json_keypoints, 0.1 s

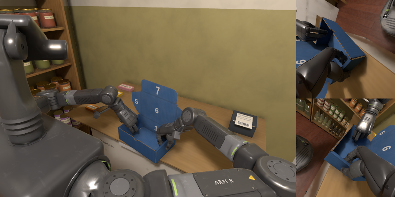R 421 -143 912, 0 0 -100, 9 100 0, 4, tips 15 34 125, 23 54 126, 6 52 125, -10 43 56, -22 42 51. L 462 72 900, 46 15 -88, 18 95 26, 22, tips 15 -30 123, 24 -69 125, 6 -66 124, -10 -42 59, -21 -41 54. Base. Camera -98 -350 1469, 76 43 -49, 49 -87 1
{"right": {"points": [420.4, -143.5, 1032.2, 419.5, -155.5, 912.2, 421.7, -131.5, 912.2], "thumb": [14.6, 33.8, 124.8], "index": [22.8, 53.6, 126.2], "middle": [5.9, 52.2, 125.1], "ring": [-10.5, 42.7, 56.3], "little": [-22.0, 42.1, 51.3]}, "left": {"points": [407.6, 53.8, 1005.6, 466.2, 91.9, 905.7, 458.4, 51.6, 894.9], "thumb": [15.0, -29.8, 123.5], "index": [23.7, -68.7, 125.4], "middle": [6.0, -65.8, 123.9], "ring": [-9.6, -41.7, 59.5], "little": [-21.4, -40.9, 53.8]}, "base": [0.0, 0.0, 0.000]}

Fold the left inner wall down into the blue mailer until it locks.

{"right": {"points": [420.5, -144.2, 1031.8, 419.6, -154.5, 911.8, 421.4, -134.6, 911.7], "thumb": [16.9, 56.4, 116.8], "index": [20.5, 40.1, 120.7], "middle": [5.4, 42.5, 119.2], "ring": [-10.2, 42.8, 56.4], "little": [-21.5, 42.1, 51.3]}, "left": {"points": [408.2, 54.8, 1003.8, 465.3, 86.1, 902.1, 460.4, 60.6, 895.1], "thumb": [17.0, -48.1, 117.6], "index": [21.8, -54.3, 121.2], "middle": [6.0, -57.9, 121.0], "ring": [-9.7, -41.7, 58.9], "little": [-21.4, -40.8, 52.9]}}
